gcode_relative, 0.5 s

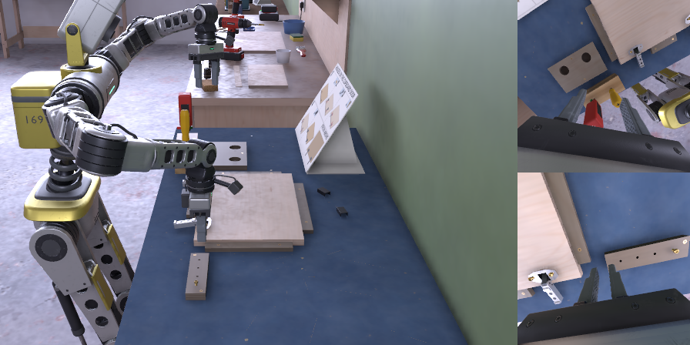R 352 -277 918, 0 1 -100, -2 -100 0, 19. L 351 316 1131, 0 -11 -99, -68 -73 8, 61. Base. Camera 419 -1593 1647, 5 92 -40, 100 -5 1

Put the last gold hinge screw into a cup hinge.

T1 G91 G1 X-5.8 Y-112.8 Z-5.6 A-0.2 B0.0 C0.1 S22.1
T2 G91 G1 X-13.0 Y31.4 Z5.3 A-1.8 B-4.0 C-20.2 S72.1
